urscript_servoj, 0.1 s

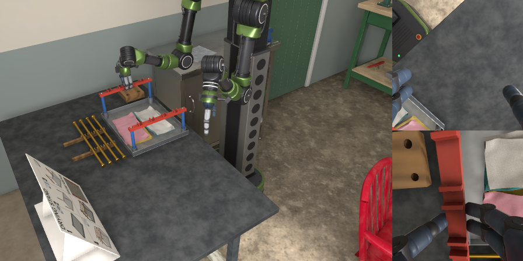R joints -4 6 110 -49 -111 -107, 480 -283 959, -1 -8 -100, 0 100 -8, 17, tips 0 -18 145, 12 16 146, -12 16 146. L joints 21 2 140 -16 -104 -165, 404 374 1078, 0 0 -100, 71 71 0, 113, tips 0 66 146, 12 -64 146, -12 -64 147. Torso joints 688. Base. Camera 1105 1302 1918, -45 -66 -61, -82 57 0
servoj([-0.0667, 0.1044, 1.9188, -0.8519, -1.9405, -1.8628]) # right
rq_move(221) # right
set_thumb([0.000, -0.018, 0.145]) # right
set_index([0.012, 0.016, 0.146]) # right
set_middle([-0.012, 0.016, 0.146]) # right
servoj([0.3611, 0.0290, 2.4465, -0.2766, -1.8103, -2.8794]) # left
rq_move(27) # left
set_thumb([0.000, 0.066, 0.146]) # left
set_index([0.012, -0.064, 0.146]) # left
set_middle([-0.012, -0.064, 0.147]) # left
set_torso([0.688])
set_base([0.000, 0.000, 0.0000])

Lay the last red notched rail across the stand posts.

servoj([-0.0675, 0.1006, 1.9159, -0.8496, -1.9361, -1.8558]) # right
rq_move(251) # right
set_thumb([0.000, -0.002, 0.140]) # right
set_index([0.012, 0.000, 0.140]) # right
set_middle([-0.012, 0.001, 0.140]) # right
set_thumb([0.000, 0.065, 0.146]) # left
set_base([0.000, 0.000, 0.0001])
